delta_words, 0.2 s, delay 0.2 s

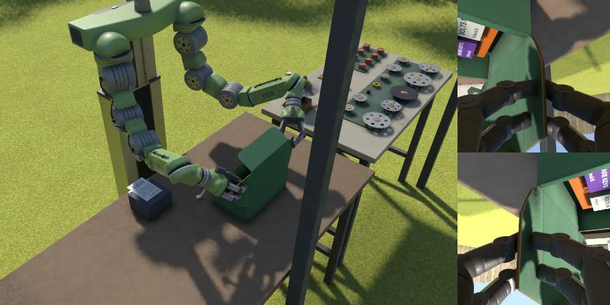R 51 1034 1076, 76 59 27, -37 5 93, 0, tips 18 -11 143, 18 3 140, -18 8 142, -18 -6 142. L 250 1034 1330, -8 59 -80, 99 -5 -14, 0, tips 18 10 142, 18 -4 139, -18 -8 141, -18 6 140. Base. Camera 2002, 1 63 78, 100 -1 0

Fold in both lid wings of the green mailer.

R left 5 away 5 tipaway 0t500520488i500476483m500469480r500527481 L left 6 away 3 tipaway 0t500483491i500523486m500527482r500476484 B500500500
